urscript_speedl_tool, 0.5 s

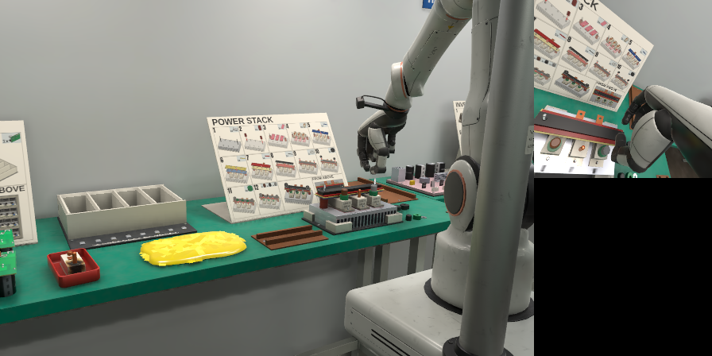R 293 274 1282, 2 100 1, -20 0 98, 11, tips 25 42 155, 25 87 157, 9 62 105, -14 57 94, -30 55 85. Base. Camera 398, 0 22 97, 100 -2 0

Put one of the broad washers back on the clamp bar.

speedl(in_tool([-0.127, 0.048, 0.126, 0.00, 0.04, 0.14]), a=5)
rq_move(244)
set_thumb([0.000, 0.001, -0.003])
set_index([0.000, -0.002, -0.001])
set_middle([0.000, -0.001, -0.001])
set_ring([0.000, 0.002, 0.000])
set_little([-0.001, 0.001, -0.001])
set_base([0.000, 0.000, 0.000])
